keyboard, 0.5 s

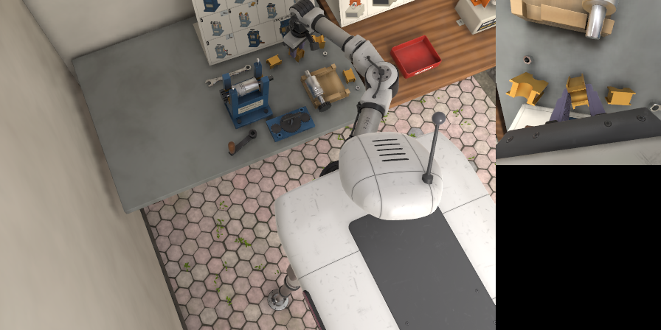R 159 1550 985, 0 100 -1, -69 0 -72, 29. Base. Camera 1587, -1 94 34, 100 1 0

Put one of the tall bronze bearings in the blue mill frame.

> a29 r93 s38 e5 l1 x29
